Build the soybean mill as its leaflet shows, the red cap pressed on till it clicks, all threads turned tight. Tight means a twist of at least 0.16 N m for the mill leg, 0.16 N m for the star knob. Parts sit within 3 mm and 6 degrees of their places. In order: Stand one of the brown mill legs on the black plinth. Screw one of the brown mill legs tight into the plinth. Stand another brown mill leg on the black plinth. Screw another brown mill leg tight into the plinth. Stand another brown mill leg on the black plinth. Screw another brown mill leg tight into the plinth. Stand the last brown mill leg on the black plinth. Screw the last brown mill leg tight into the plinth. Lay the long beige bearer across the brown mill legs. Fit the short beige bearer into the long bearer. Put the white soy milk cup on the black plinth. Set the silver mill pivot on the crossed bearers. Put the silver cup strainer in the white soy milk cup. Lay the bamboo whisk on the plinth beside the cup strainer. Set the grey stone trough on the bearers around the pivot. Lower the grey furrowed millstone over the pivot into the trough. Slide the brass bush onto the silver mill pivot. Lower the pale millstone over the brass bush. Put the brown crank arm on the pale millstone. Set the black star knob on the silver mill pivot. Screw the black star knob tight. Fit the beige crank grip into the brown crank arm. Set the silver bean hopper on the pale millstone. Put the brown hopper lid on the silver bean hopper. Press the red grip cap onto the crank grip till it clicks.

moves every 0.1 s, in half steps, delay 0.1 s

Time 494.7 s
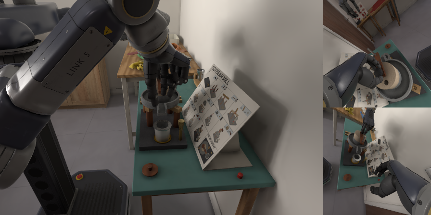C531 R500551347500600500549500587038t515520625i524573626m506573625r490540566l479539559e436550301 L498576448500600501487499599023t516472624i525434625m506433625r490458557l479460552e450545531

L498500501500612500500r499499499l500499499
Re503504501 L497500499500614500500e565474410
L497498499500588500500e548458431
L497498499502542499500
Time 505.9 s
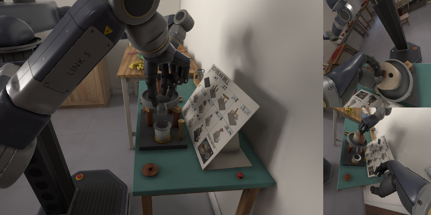C531 R500551347500600500549500587038t515520625i524573626m506573625r490540566l479539559e436550301 L498576448500600500577500563026t515473624i524433625m505432626r490457556l478458551e466541511

L497500503500440500500t500502500i500496500m500496500
L497500503500416500500t500505500i500495500m500495500r500501502l500501501e450504570
L497500503499400498500i500496500m501497500r500501504
L496498502499396498500i500499500l500502505e432488574
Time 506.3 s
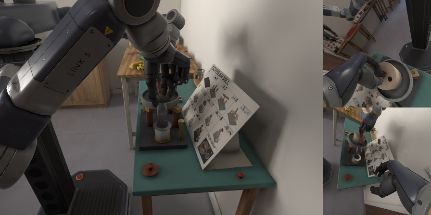C531 R500551347500600500549500587038t515520625i524573626m506573625r490540566l479539559e436550301 L498577448500600501535499594034t515477624i524428625m505428626r490458557l478459552e459542521

L496496502499398498500t500501500i500501500r500501506l500501504
L496498502500400500500m501500500e445456544
L498500501497406499500r500501505l501500502
L496500500497412499500r500500502e471450513
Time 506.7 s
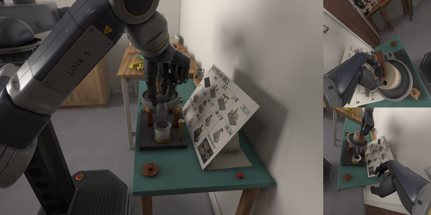C531 R500551347500600500549500587038t515520625i524573626m506573625r490540566l479539559e436550301 L498576448500600501460499592036t515479624i524428625m506427626r490459563l478460556e446535534

L496500500500418500500r500500502l501500502e494476501
L497500499500418500500l500500502e517500488
L497498499500414500500e538520477
L498498501500410500500l500500502e552510460
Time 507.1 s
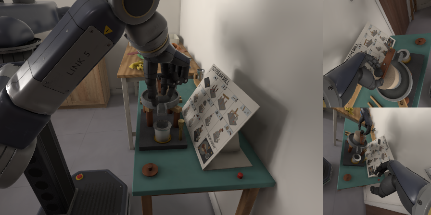C531 R500551347500600500549500587038t515520625i524573626m506573625r490540566l479539559e436550301 L497576448500600500414499550036t515479624i524428625m506427626r490459566l479461558e443529535

L500498500500404500500
L500500500502400499500
L499498498502396499500e568460407
L497500499501394502500e561460399
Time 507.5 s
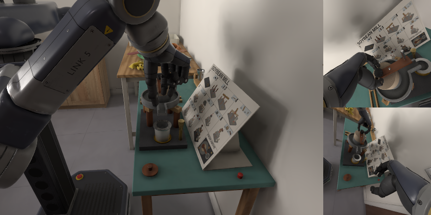C531 R500551347500600500549500587038t515520625i524573626m506573625r490540566l479539559e436550301 L498576448500600499402500480036t515479624i524428625m506427626r490459566l478461560e456527523

L496500502501394502500e545456399
L496498502503404501500e529452411
L496496502503444501500
L496498502503482501500e505488481
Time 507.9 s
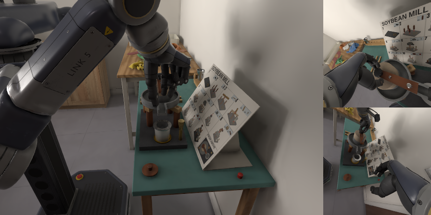C531 R500551347500600500549500587038t515520625i524573626m506573625r490540566l479539559e436550301 L498576447500600499440500420036t515479624i524428625m506427626r490459566l479461560e465517503

hold
L499498503500500500500
Lt500496500i500505500m500506499
L498500501500504500500t500491500i500508500m500509499
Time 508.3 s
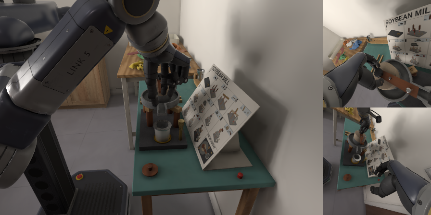C531 R500551347500600500549500587038t515520625i524573626m506573625r490540566l479539559e436550301 L498576448500600500443500418036t515479624i524428625m506428626r490459566l479461560e466516500

L496500502500510500500t501489498i500505499m500506498r500500499l500500499
L497500503500528500500t502476493i499510497m499511496r500500497l500500497
L497500503498548501500t504463484i498516494m499517492l501500497
L497498503498570501500t504463484i497519494m499519492r500500497e468498558
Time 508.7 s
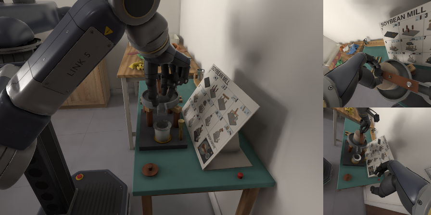C531 R500551347500600501549500587038t515520625i524573626m506573625r490540566l479539559e436550301 L498576448500600500431500428025t516472624i524433625m506432625r490460564l478460558e465516503

L496498502500584500500t504463483i497520493m500520491r500500497l501499498e465528581
L496498502499590498500m500520492l501500498
L499498503497592499500i498521493r500500497l500500498
L497500503500592500500t503463483r500500497l500500498e443544580
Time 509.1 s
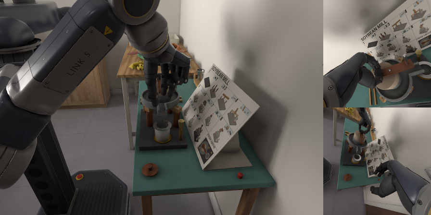C531 R500551347500600500549500587038t515520625i524573626m506573625r490540566l479539559e436550301 L498576448500600500401500484024t516472624i523433625m506433625r490460561l479460555e457521519

L497500503500592500500
L498500501500590500500i497520493r500499497l500499498
L498498501497582499500e467550534
L499498503497550499500
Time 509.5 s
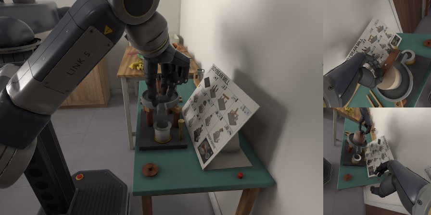C531 R500551347500600500549500587038t515520625i524573626m506573625r490540566l479539559e436550301 L498576448500600501410499543023t516472624i525434625m507434625r490459558l479460553e446532533

L498498501500518500500i496519493r499499499l500499498
hold
hold
L498498501500526500500t503463483r500498499
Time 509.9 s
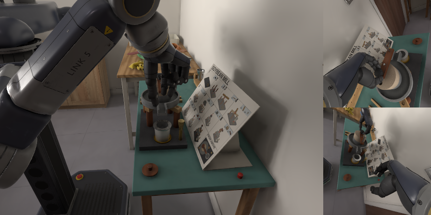C531 R500551347500600500549500587038t515520625i524573626m506573625r490540566l479539559e436550301 L498576448500600500422500562023t516472624i524434625m507433625r490458556l478458551e444535535

L497498503500550500500
L499498503497536499500
L498498501
L496498500500502500500
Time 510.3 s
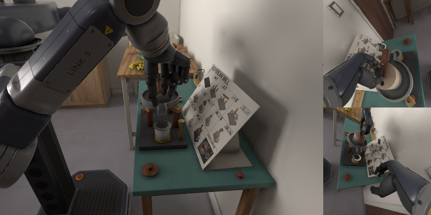C531 R500551347500600500549500587038t515520625i524573626m506573625r490540566l479539559e436550301 L498576448500600499439500579023t516472624i524434625m507434625r490457556l478458551e444541536

hold
L498498501500504500500
L498498501500528500500
L498498501500548500500
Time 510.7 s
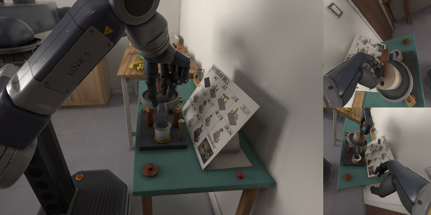C531 R500551347500600500549500587038t515520625i524573626m506573625r490540566l479539559e436550301 L498576448500600500442500582023t516472624i524434625m507433625r490457556l478458551e444541536

L498498501500534500500e511512491
L498498501500512500500
hold
hold
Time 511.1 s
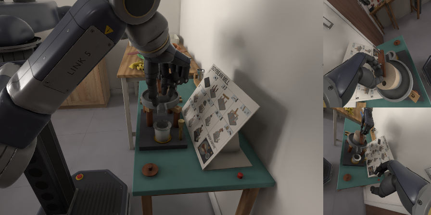C531 R500551347500600500549500587038t515520625i524573626m506573625r490540566l479539559e436549301 L498576448500600500460500592023t516472624i524434625m507434625r490457556l478458551e446544534

hold
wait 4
L498498501500528500500t502463483
L499498503500554500500
L498498501500564500500
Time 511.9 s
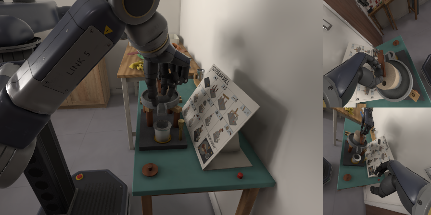C531 R500551347500600500549500587038t515520625i524573626m506573625r490540566l479539559e436549301 L498576448500600500468500595023t516472624i524433625m507434625r490457556l478458551e447545533

L498498501500560500500
L496498502500538500500e522502480
Lt498463483m499518492
hold
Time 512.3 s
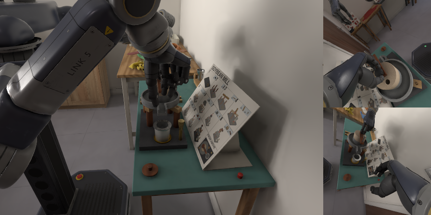C531 R500551347500600500549500587038t515520625i524573626m506573625r490540566l479539559e436550301 L498576448500600500506500600023t520472624i523433625m506435625r490457556l478458551e453548527

hold
L496498502500528500500t496463483
L496498502500550500500
L498498501500538500500
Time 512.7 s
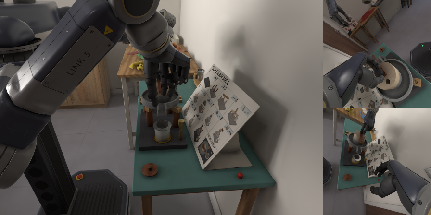C531 R500551347500600500549500587038t515520625i524573626m506573625r490540566l479539559e436550301 L498576448500600500515500599023t519472624i523433625m505435625r490457556l478458551e455548526

Lt495463483e510494489
hold
Lt493463482
Lt498472489i499515495m500513494
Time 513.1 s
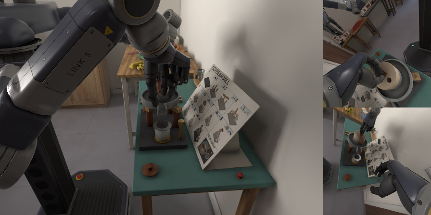C531 R500551347500600500549500587038t515520625i524573626m506573625r490540566l479539559e436550301 L498576448500600500531500595023t520472624i523433625m505435625r490457556l478458551e457548523

Lt497490498i500505499m500505499
Lt500501500i500499500m500499500
Lt499502500i499498500m500498500
L496498502t499503500i499497500m500497500
Lt499504500i500496500m500496500
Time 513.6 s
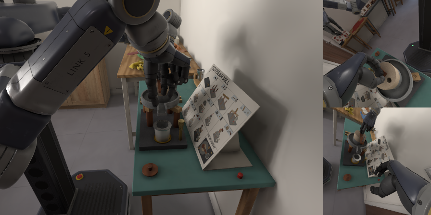C531 R500551347500600500549500587038t515520625i524573626m506573625r490540566l479539559e436550301 L498576448500600500531500595028t521475624i523431625m505433625r490457556l478458551e458548523

Lt497509500i501492500m501491500r500502504l500501504
Lt496507500i501495500m501493500r500501503l500501503
L499498503t496504500r500502507l501502506
Lr500501504l500501502
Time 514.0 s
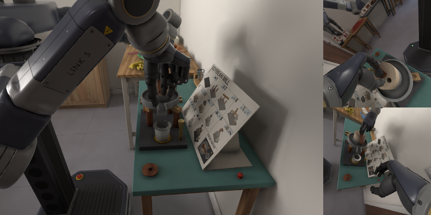C531 R500551347500600500549500587038t515520625i524573626m506573625r490540566l479539559e436550301 L498576448500600500532500595043t517482624i523424625m506425625r490458559l478459554e458548523

Lr500500504l500500502
Lr500500502l500500502
Lr500500502
L498496501r500500502
L496480502r500500502l501500502
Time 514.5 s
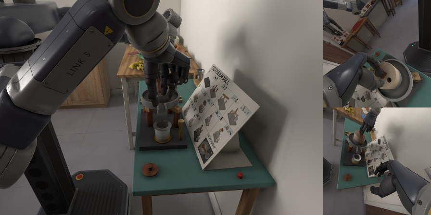C531 R500551347500600500549500587038t515520625i524573626m506573625r490540566l479539559e436550301 L498576448500600500531500595043t516482624i524424625m506425625r490459564l478460558e458548523

L496462506r500501501
L494452531500490500500r500501501e485472520
L490450561500476500500l500501501
L487458589500466500500
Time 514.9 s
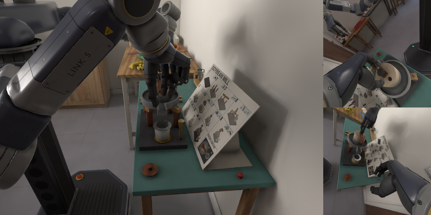C531 R500551347500600501549500587038t515520625i524573626m506573625r490540566l479539559e436550301 L498568453500600500526500597043t516482624i524424625m506425625r490460566l479460559e457544524

L483466606500460500500e428492564
L484474612500458500500e419492564
L484480612500458500500e418500551
L485482609500456500500e417500545
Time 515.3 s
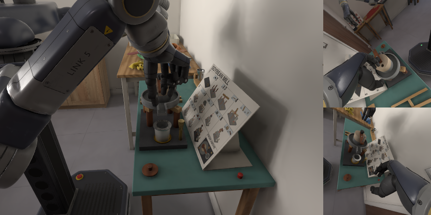C531 R500551347500600500549500587038t515520625i524573626m506573625r490540566l479539559e436550301 L495561476500600500496500600043t516482624i524424625m506425625r490460566l478461560e441542538

L485482609500456500500e421498535
L484482612500458500500e425496528
L484482612501458502500e429496522
L483482610501456502500e433492516
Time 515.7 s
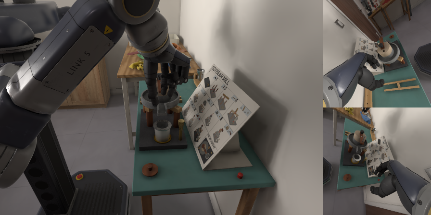C531 R500551347500600500549500587038t515520625i524573626m506573625r490540566l479539559e436550301 L491557500500600499463501593043t516482624i524424625m506425625r490460566l478461560e422542546

L485482609500456500500e438490512
L485482609502458499500e447492508
L486482607502460499500e454486505
L486486592500464500500
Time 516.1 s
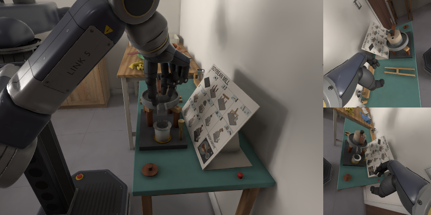C531 R500551347500600500549500587038t515520625i524573626m506573625r490540566l479539559e436550301 L488553525500600500435500576043t516482624i524424625m506425625r490460566l478461560e408540549

L487490571501472502500
L493492549503482501500
L495492528502488499500
L497496512
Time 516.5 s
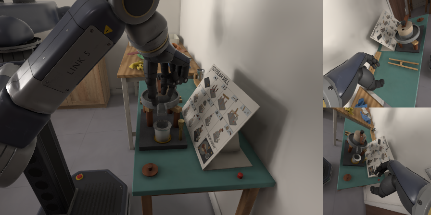C531 R500551347500600500549500587038t515520625i524573626m506573625r490540566l479539559e436550301 L486551539500600500422500562043t516482624i524424625m506425625r490460566l478461560e403538550

hold
hold
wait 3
L498498496
hold
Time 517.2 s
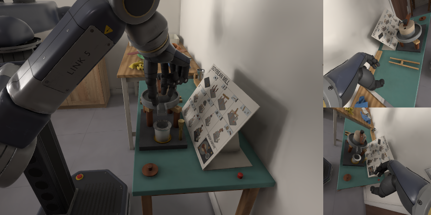C531 R500551347500600500549500587038t515520625i524573626m506573625r490540566l479539559e436550301 L486551540500600500421500561043t516482624i524424625m506425625r490460566l478461560e402538550

hold
L497500499
hold
B502502496
B509509484
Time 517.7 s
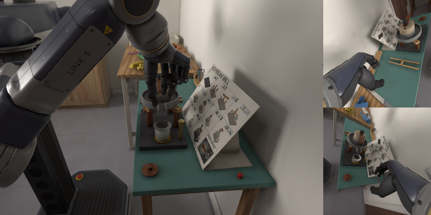C531 R500551347500600500549500587038t515520625i524573626m506573625r490540566l479539559e436550301 L486551540500600500421500561043t516482624i524424625m506425625r490460566l478461560e402538550

B519519467
B528527451
B534532441
B537535437
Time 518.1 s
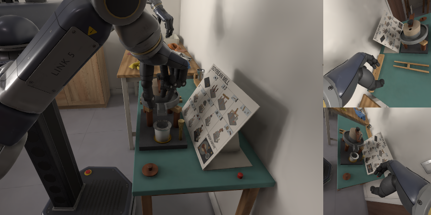C531 R499551344500600500559500581038t515520625i524573626m506573625r490540566l479539559e432550304 L508551536500600500428500570043t516482624i524424625m506425625r490460566l478461560e421538555

B537535438
B533531443
B526524454
B517516469
